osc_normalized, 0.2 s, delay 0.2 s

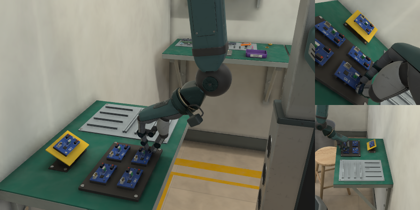R 32 -429 30, -2 -14 -99, -8 -99 14, 0, tips 15 36 124, 16 55 126, 6 44 72. Base. Camera 640 -249 427, -88 -23 -41, -26 97 0

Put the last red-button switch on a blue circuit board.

[-0.003, 0.001, -0.010, 0.000, 0.000, 0.000, 1.00, 0.000, 0.000, 0.000, 0.000, 0.000, 0.000, 0.000, 0.000, 0.000, 0.000, 0.000, 0.000]
